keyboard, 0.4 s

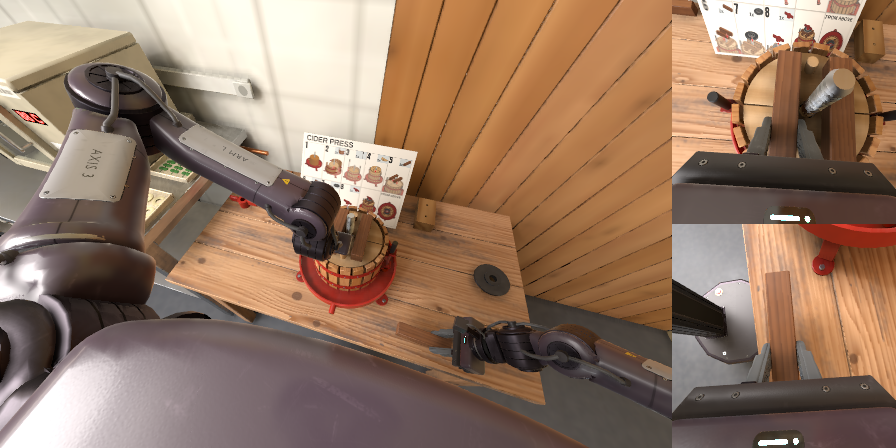R 269 678 92, -44 89 16, 35 0 94, 31. L -6 525 324, 16 84 52, 96 0 -29, 31. Base. Camera 1471, 0 81 58, 100 0 0

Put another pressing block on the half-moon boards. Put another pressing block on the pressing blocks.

R> x31 L> f2 z13
